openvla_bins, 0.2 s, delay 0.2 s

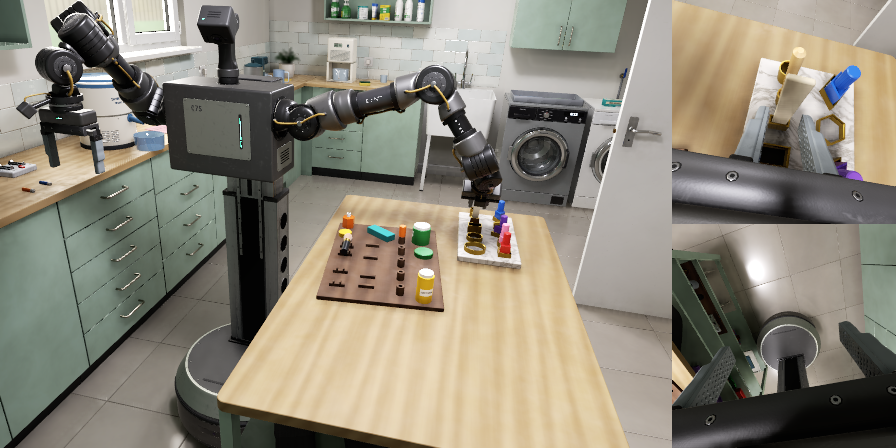R -572 -131 1105, -4 92 40, -96 -15 25, 110. L 448 -63 1582, 15 37 92, 97 13 -21, 32. Base. Camera 665, 3 -92 -40

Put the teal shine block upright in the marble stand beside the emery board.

128 128 128 128 128 128 255 103 124 120 126 140 179 107 128 128 128
